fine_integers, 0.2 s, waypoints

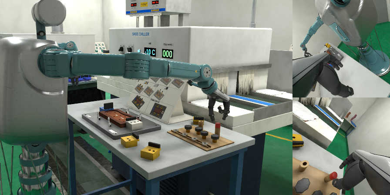R 651 -511 95, 0 0 -100, 96 -26 0, 23, tips 15 20 124, 15 73 125, 6 43 74. L 315 321 153, 0 0 -100, 18 98 0, 68, tips 15 -5 125, 21 -88 125, 4 -88 125. Base. Camera -230 -1279 442, 54 81 -23, 83 -55 1
65147,-51051,9491,24951,19046,-35,2304,1459,2045,12434,1513,7349,12512,635,4350,7421,31536,32127,15298,2809,31268,-10,6843,1514,-473,12454,2133,-8827,12526,406,-8805,12504,0,0,0

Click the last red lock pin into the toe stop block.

65159,-51032,8065,24946,19044,-25,2273,1471,2020,12436,1478,7279,12512,630,4369,7374,31552,32107,15316,2810,31268,-10,6816,1520,-419,12455,2126,-8850,12535,413,-8791,12503,-13,9,2
